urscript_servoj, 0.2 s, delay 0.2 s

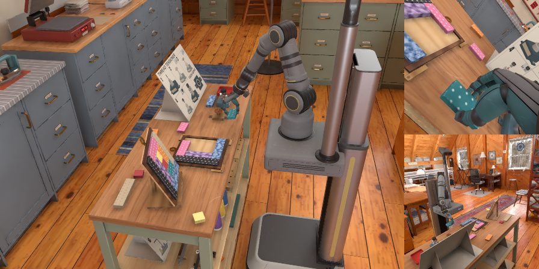R joints 32 16 -9 130 62 24 -98, 366 -186 871, -15 0 -99, 99 2 -15, 34, tips 13 13 104, 18 60 105, 3 60 106. Torso joints 550. Base. Camera 103 1377 1796, 22 -81 -55, -97 -23 -5
servoj([0.5644, 0.2819, -0.1578, 2.2758, 1.0896, 0.4131, -1.7078])
rq_move(146)
set_thumb([0.013, 0.013, 0.104])
set_index([0.018, 0.060, 0.105])
set_middle([0.003, 0.060, 0.106])
set_torso([0.550])
set_base([0.000, 0.000, 0.0000])

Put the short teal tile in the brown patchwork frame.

servoj([0.1859, 0.2410, -0.1464, 2.3203, 0.8701, 0.2374, -1.1471])
rq_move(192)
set_thumb([0.014, 0.028, 0.102])
set_index([0.018, 0.050, 0.103])
set_middle([0.003, 0.054, 0.104])
